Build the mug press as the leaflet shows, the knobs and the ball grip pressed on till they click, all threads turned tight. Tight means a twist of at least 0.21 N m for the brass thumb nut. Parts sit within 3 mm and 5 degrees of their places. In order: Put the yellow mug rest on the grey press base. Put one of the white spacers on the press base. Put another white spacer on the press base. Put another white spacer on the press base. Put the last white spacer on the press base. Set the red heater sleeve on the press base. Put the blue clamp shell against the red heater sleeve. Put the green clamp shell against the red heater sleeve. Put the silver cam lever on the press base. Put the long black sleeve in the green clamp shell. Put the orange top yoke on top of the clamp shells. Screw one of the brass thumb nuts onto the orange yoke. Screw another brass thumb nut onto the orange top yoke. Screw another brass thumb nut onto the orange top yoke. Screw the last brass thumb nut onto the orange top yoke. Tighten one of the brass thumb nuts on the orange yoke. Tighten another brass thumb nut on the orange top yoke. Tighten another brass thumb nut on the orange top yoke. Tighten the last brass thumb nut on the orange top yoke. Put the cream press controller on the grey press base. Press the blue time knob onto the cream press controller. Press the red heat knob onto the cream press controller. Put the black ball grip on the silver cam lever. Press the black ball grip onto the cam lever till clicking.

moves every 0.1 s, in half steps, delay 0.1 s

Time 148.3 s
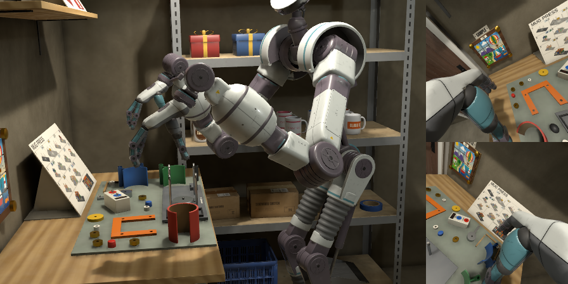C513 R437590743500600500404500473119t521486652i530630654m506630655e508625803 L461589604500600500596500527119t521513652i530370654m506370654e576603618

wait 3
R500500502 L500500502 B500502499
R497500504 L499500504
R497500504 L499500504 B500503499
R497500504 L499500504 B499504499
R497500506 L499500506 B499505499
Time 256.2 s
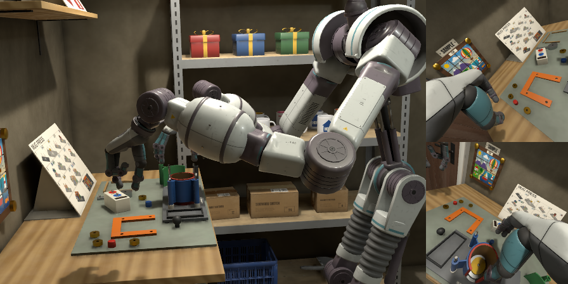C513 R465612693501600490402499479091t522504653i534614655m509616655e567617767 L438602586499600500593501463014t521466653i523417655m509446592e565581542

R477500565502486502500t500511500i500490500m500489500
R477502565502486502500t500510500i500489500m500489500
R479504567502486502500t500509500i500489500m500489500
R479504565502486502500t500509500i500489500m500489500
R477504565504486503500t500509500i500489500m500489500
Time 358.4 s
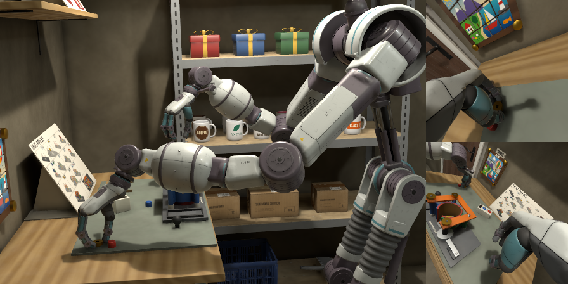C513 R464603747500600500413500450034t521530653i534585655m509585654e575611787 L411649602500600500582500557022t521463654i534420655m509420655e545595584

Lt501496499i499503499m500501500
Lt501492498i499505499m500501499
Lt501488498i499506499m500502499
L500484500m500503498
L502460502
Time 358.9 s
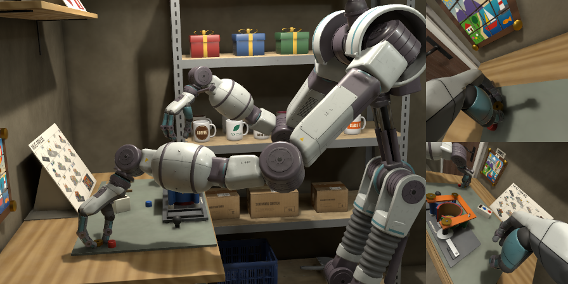C513 R464603747500600500413500450034t521530653i534585655m509585654e575611787 L411649602500600500582500557021t521462654i534421655m509422655e545595584

L507428519500504502500t501491497i499507498
L519408544500510500500
L533406572500516500500e500496488
L542414592500520500500e501498494
L549432605500524498500e501504504
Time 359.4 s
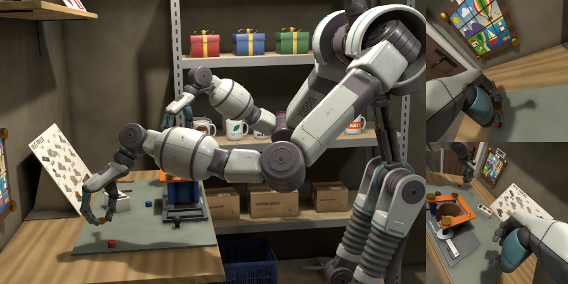C513 R464603747500600500413500450034t521530653i534585655m509585654e575611787 L416629613499600499586502550020t521462653i534421655m509422654e546594581

L552444614500526498500e502508512
L553458618500526498500e499510518
L555464621500528498500
L557470623500528498500
L558474625500528498500
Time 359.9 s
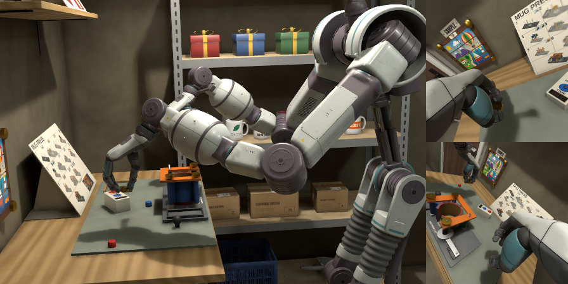C513 R464603747500600500413500450034t521530653i534585655m509585654e575611787 L429617641498600499596502529020t521462653i534421655m509422654e546597585

L558480625500528498500
L556484625500528498500e492506539
L557488623500528498500e492504539
L556488625502528498500e493506545
L557494623502528498500e494508550
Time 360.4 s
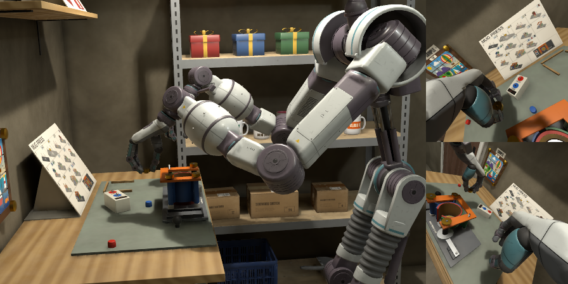C513 R464603747500600500413500450034t521530653i534585655m509585654e575611787 L444612673498600499600502505020t521462653i534421655m509422654e544599596

L557496623500528498500e494508552
L551500610500524498500e494506548
L540504588502520500500
L527506555502514500500
L512504524
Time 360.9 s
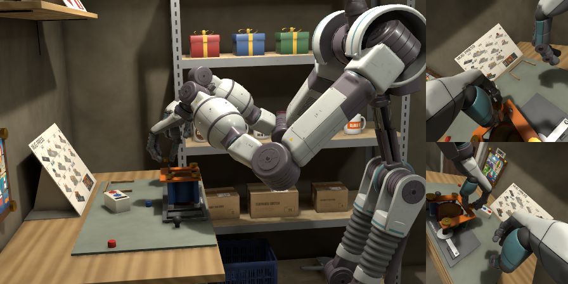C513 R464603747500600500413500450034t521530653i534585655m509585654e575611787 L456612699499600499599501485020t521462653i534421655m509422654e543600606

hold
L498500498
hold
L500502500
L500506500500500498500
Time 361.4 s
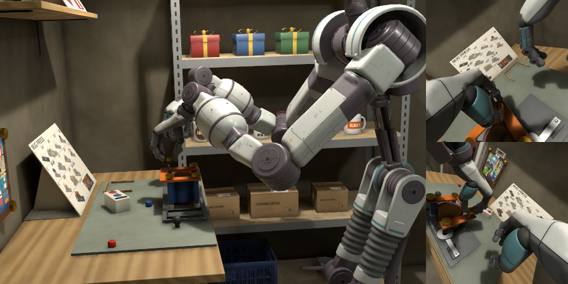C513 R464603747500600500413500450034t521530653i534585655m509585654e575611787 L458612702499600500598501482020t521462653i534421655m509422654e543601607

L500510500
L498512498
L498512498
L500512500
L502514500
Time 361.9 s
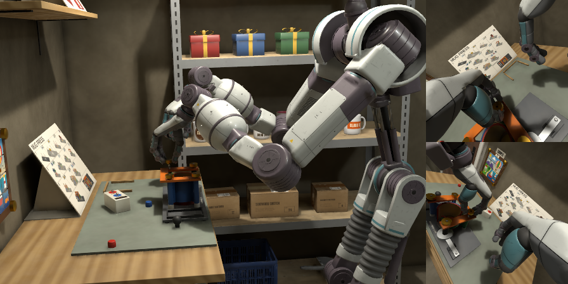C513 R464603747500600500413500450034t521530653i534585655m509585654e575611787 L457615702500600500598500482020t521462653i534421655m509422654e544602607

L500520500
L500520500
hold
hold
L486500502t501493499i499505499m500502500
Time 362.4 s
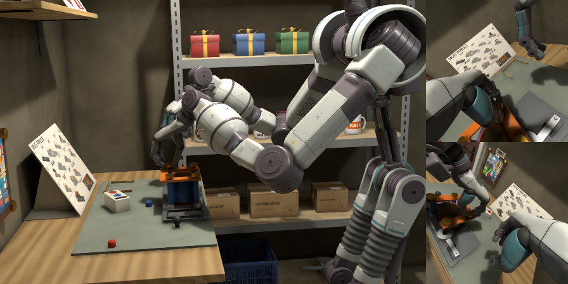C513 R464603747500600500413500450034t521530653i534585655m509585654e575611787 L458618702499600500598501482020t521462653i534422655m509422654e545603607

L471498501t500498500i500502500m500501500
L467498478t500499499i500498500m500499500
L474500451m500498500
L506502440t500492498i500496500m500497500
R498500498 L543500458t500496499e526514452
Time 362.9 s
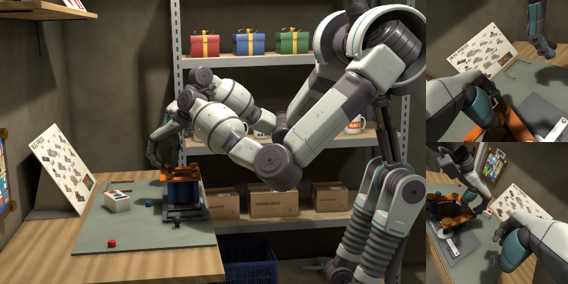C513 R465603747500600500413500450034t521530653i534585655m509585654e575611787 L453618698500600500598500482026t520469654i534422655m509422654e545602605

L549500512t500503500i500495500m500494500
L530498566m500496500
L518500598t501503500m500497501
L519502606t501501500i501506499
L487502565i500506499
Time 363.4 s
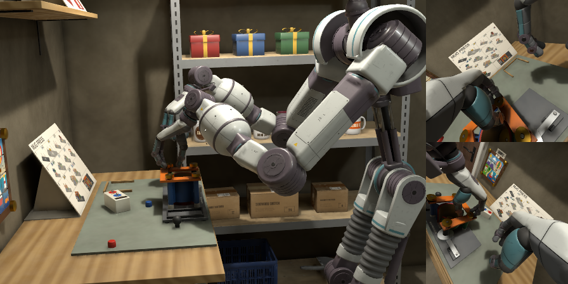C513 R464603746500600500413500450034t521530653i534585655m509585654e575611787 L460618704499600500599501484036t521468653i534414655m509410656e546604611

L453500515m500507498e472476520
L449494463m500502499
L472500439i499500500
L483504430
L485502429m500499500
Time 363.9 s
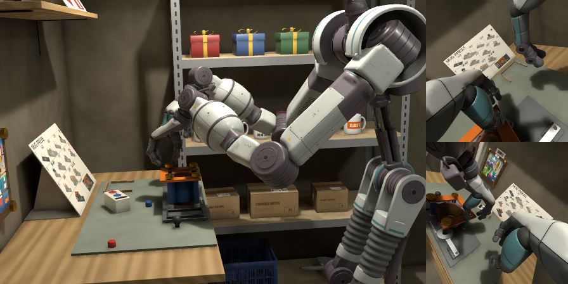C513 R464603747500600500413500450034t521530653i534585655m509585654e575611787 L454618703500600500598500482036t528473654i534417655m509417654e544601608

L512500437t493491499
L543500458
L546502514t500498500
L528500565t501500500e491500543
L518498598t501501500
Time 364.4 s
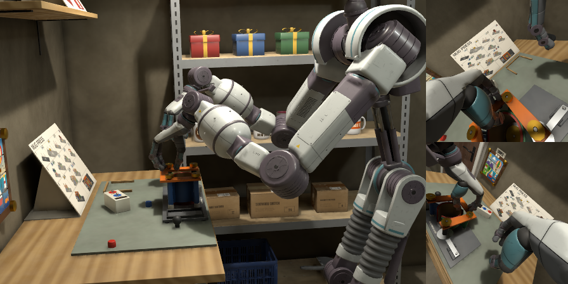C513 R464602746500600500413500450034t521530653i534585655m509585654e575611787 L460618695499600500599501483032t521467653i533413655m509416654e548604603

L518502602
L487502565i501507499
L453500515i500502500m500507499
L449496465i501500500m500502500
L471500441i500499500
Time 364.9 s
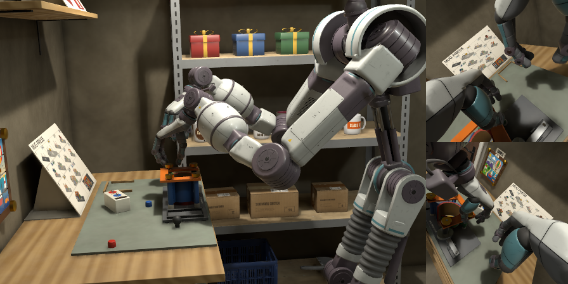C513 R465602748500600500413500450034t521530653i534585655m509585654e575611787 L456618710500600499598500483030t521468653i534417655m509416654e543601613

L485502431e505500444
L485502429
L510502437t493491499
L543500458
L547502512t500499500
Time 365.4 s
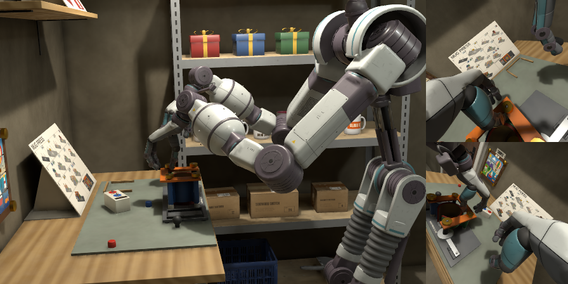C513 R464603747500600500413500450034t521530653i534585655m509585654e575611787 L455619694499600500598501483031t521468653i534416655m509417654e547603600

L530500566
L520498599
L519502605e482494572
L487502565i500507499
L451500514i500502500m500507498
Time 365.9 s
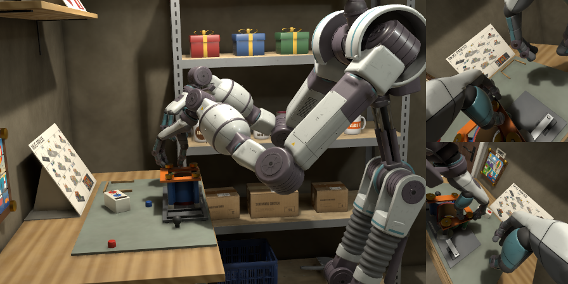C513 R464603747500600500413500450034t521530653i534585655m509585654e575611787 L461619707499600500599501483034t521468653i534415655m509410656e546604611

L449496465i499500500
L473498441i500499500m500500501
L485502431i500499500m500499501
L485502429t494497499
L512500437t492491498m500500499e518506442
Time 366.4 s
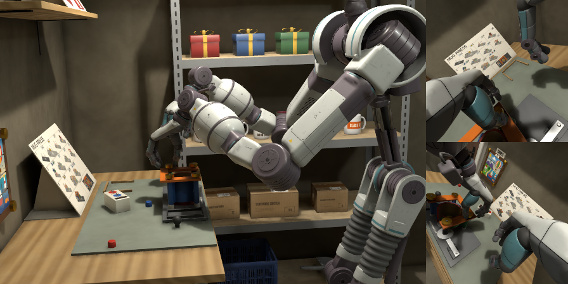C513 R465603747500600500413500450034t521530653i534585655m509585654e575611787 L454619702500600500598500482039t527475655i534417655m509416655e544602608

L545500461
L546502514t500499500
L528500565
L518498598t502501500
L520500603i501507498
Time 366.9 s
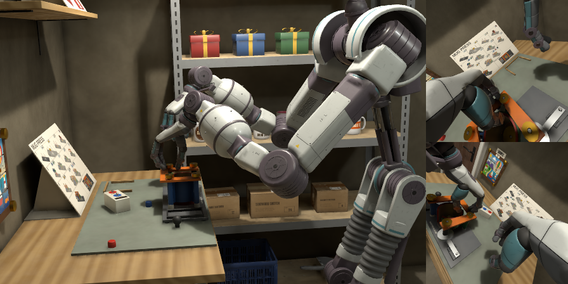C513 R464602746500600500413500450034t521530653i534585655m509585654e575611787 L460619697499600500599501483034t520467653i533410656m509416654e548604603

L487502565i500507499
L453500515i500502500m500507499e474476520
L449496465i500500501m500502500
L471498441i500499500
L485504431
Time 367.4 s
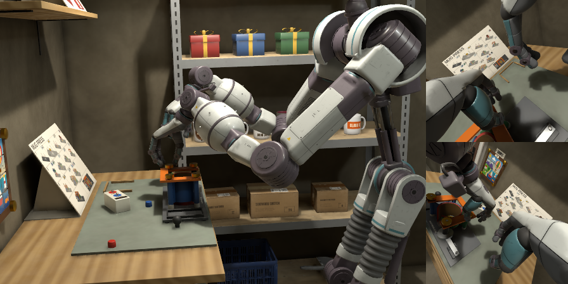C513 R465602747500600500413500450034t521530653i534585655m509585654e575611787 L455618708500600499598500482031t521468653i534417655m509417654e543601613

L485502429t494497500
L512502437t492491499
L543500460
L546502514t500499500e513512494
L524498561
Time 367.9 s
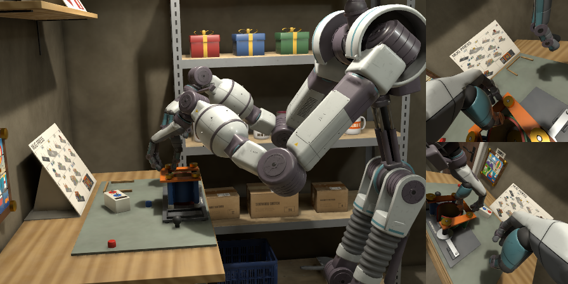C513 R464603747500600500413500450034t521530653i534585655m509585654e575611787 L458619693499600500598501483030t519467653i534417654m509417654e548604600

L499498565499500504500t502501500m500499500
L491502545501502506500
L489502516499502506500i500508499
Li500502500
hold
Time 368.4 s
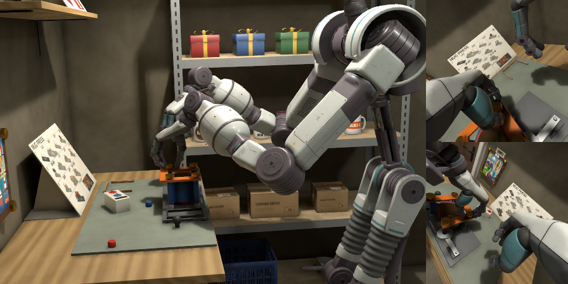C513 R464603747500600500413500450034t521530653i534585655m509585654e575611787 L458619703496600500598504482031t521468653i534417654m509416654e546604607

Li500499500
hold
hold
L502500502
L502500502
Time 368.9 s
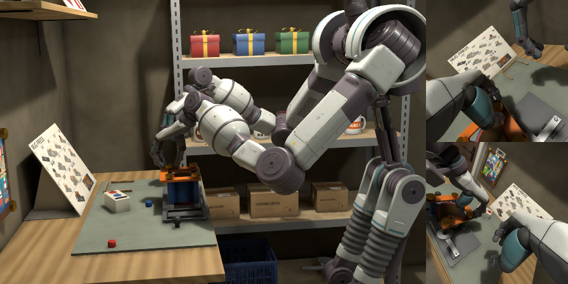C513 R464603747500600500413500450034t521530653i534585655m509585654e575611787 L458619703496600500598504482031t521468653i534417655m509416654e546604606

hold
hold
hold
L498500500t500497500i500503500m500503500
L498502500t500496500i500505500m500505500
Lt500496500
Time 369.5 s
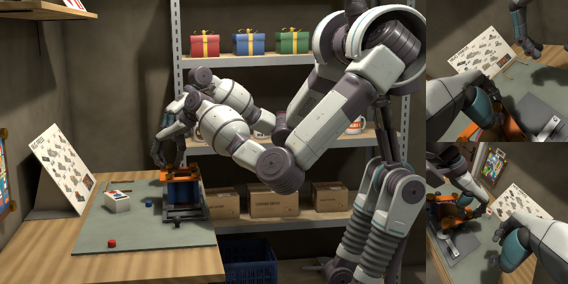C513 R464603747500600500413500450034t521530653i534585655m509585654e575611787 L458619703496600500598504482028t522466653i534418655m509417654e546604607

Lt500496500i500505500m500505500
Lt500496500i500505500m500500499
Lt500501500i500505500m500499500
Lt500495499i499502499m500504499
Lt501484495i498507497m500510497
L500500498500508500500t502476492i498510496m499513495
